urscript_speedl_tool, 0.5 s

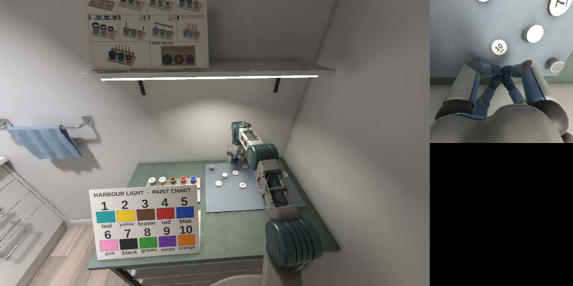R 128 681 733, -1 100 6, -74 -5 67, 8, tips 0 -15 155, 11 0 154, 0 12 154, -11 0 154. Base. Camera 1565, 0 59 81, 100 0 0

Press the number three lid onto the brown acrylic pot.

speedl(in_tool([-0.131, -0.077, 0.036, 0.02, 0.01, 0.01]), a=5)
rq_move(227)
set_thumb([0.000, 0.000, 0.000])
set_index([0.000, 0.000, 0.000])
set_middle([0.000, 0.000, 0.000])
set_ring([0.000, 0.000, 0.000])
set_base([0.000, 0.000, 0.000])
